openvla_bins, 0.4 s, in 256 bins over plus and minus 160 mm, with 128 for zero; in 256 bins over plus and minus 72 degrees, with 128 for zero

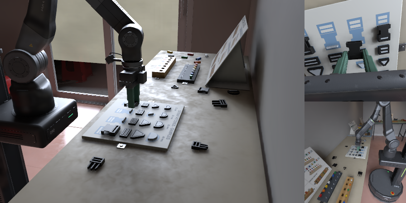R -64 2 973, 1 91 41, 36 -38 85, 32. Base. Camera 457, 0 -91 -41

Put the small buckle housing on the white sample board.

118 135 143 127 120 125 50 128 128 128
